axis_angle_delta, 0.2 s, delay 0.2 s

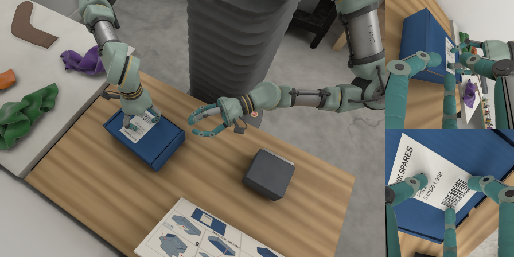R 542 -45 91, 3 0 -100, -100 3 -3, 58, tips 0 -41 148, 30 18 147, -30 18 148. L 476 119 139, 79 -59 -20, 24 0 97, 28, tips 0 23 147, 19 -11 146, -19 -11 146. Base. Camera 711 298 731, -33 -26 -90, -60 80 -1

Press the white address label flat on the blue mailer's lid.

right position: -0.3 -1.2 3.2; rotation: -0.22 0.00 -0.98 0.1; gripper: 9.1; thumb: 0.0 -0.5 -0.1; index: 1.0 0.6 -0.1; middle: -1.6 0.8 -0.1
left position: 0.2 0.0 -0.1; rotation: 0.68 0.73 0.01 0.1; gripper: 6.0; thumb: 0.0 1.5 0.0; index: 1.4 -0.9 0.0; middle: -1.4 -0.8 0.0
base: 0.0 0.0 0.0
